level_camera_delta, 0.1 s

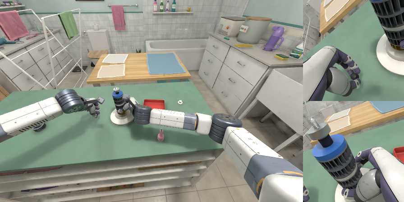R -173 478 472, -80 57 21, 25 0 97, 49, tips 16 14 125, 24 77 125, 7 77 125, -10 43 56, -22 42 51. L -307 487 426, 0 100 1, 15 1 -99, 9, tips 14 -34 124, 24 -57 125, 6 -59 125, -10 -41 60, -21 -41 54. Base. Camera 1387, 0 67 74, 100 0 0

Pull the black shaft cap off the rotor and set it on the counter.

R500503500500500500485t500523496i499488498m499488497r500500500l501499500 L491536497499498500491t499496499i500500500m500503499r500500500l500500500 B500500500
